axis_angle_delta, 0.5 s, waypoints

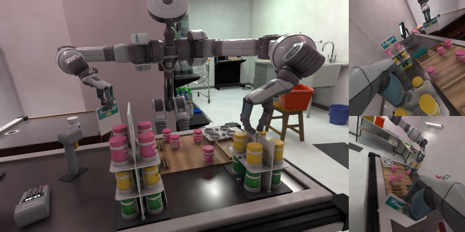R 402 -402 223, 5 7 -100, 64 76 8, 0, tips 21 48 153, 30 67 154, 6 68 154. L 864 136 202, -1 -8 -100, 2 100 -8, 15, tips 21 -40 153, 30 -76 155, 6 -75 155. Camera 1427 -242 469, -93 17 -31, 20 98 -7

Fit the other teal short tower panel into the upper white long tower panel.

right position: 0.0 -0.1 0.1; rotation: -0.07 -0.05 1.00 0.7; thumb: 0.2 1.5 -0.5; index: -0.1 -1.0 -0.4; middle: 0.1 -0.6 -0.3
left position: -4.6 -11.0 1.0; rotation: -0.42 0.32 0.85 0.1; thumb: 0.0 0.0 0.0; index: -0.1 0.1 0.0; middle: 0.0 0.0 0.0
